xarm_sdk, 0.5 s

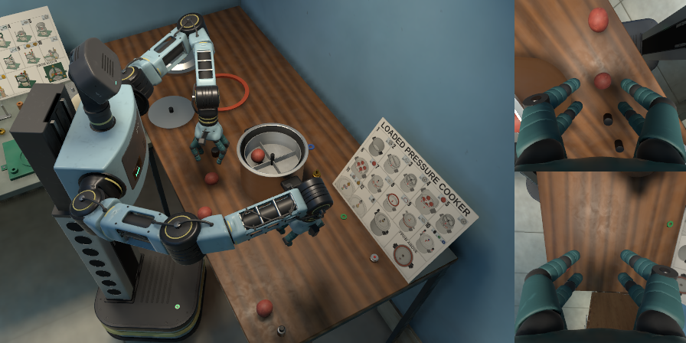R 584 -210 232, -11 17 -98, 85 53 0, 53, tips 19 -34 131, 19 35 131, -19 34 131, -19 -34 131. L 309 112 153, -2 -20 -98, -99 14 -1, 53, tips 19 34 131, 19 -34 131, -19 -34 131, -19 34 131. Base. Camera 505 -843 1282, -3 62 -78, 100 4 0
right.set_servo_cartesian([583.8, -210.4, 232.1, -180.0, -11.8, 121.7])
right.set_gripper_position(400)
right.move_thumb(18.6, -34.2, 131.2)
right.move_index(18.6, 34.5, 131.1)
right.move_middle(-18.6, 34.0, 131.5)
right.move_ring(-18.6, -34.3, 131.2)
left.set_servo_cartesian([309.4, 111.8, 153.2, -179.7, -11.3, -98.3])
left.set_gripper_position(400)
left.move_thumb(18.6, 34.5, 131.0)
left.move_index(18.6, -34.3, 131.3)
left.move_middle(-18.6, -34.0, 131.2)
left.move_ring(-18.6, 34.4, 131.1)
base.move(0.0, 0.0, 0.0)

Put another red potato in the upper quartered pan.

right.set_servo_cartesian([584.1, -210.3, 231.7, -179.9, -11.9, 121.7])
right.set_gripper_position(401)
right.move_index(18.6, 35.0, 131.3)
right.move_middle(-18.6, 34.2, 131.5)
right.move_ring(-18.6, -34.2, 131.2)
left.set_servo_cartesian([303.8, 110.5, 79.5, -179.7, -11.9, -100.8])
left.set_gripper_position(398)
left.move_thumb(18.6, 34.4, 131.4)
left.move_index(18.6, -34.4, 131.3)
left.move_middle(-18.6, -34.0, 131.1)
left.move_ring(-18.6, 34.3, 131.0)
base.move(0.1, 0.1, 0.0)
